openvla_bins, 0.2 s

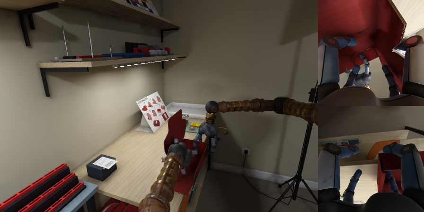R 310 274 1174, -6 94 33, -96 4 -27, 107, tips 0 -57 179, 58 0 179, 11 69 180, -58 0 179. L 122 290 1009, 15 31 94, -97 24 8, 115, tips 0 67 179, 65 -1 178, 0 -67 179, -68 0 179. Base. Camera 1439, -4 -96 -29

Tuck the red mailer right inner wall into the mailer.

128 123 127 128 126 129 118 128 128 128 128 128 128 126 124 127 128 128 128 128 128 128 128 128 128 149 128 129 128 128 128 128 128 128 128 128 128 128 128 128 128
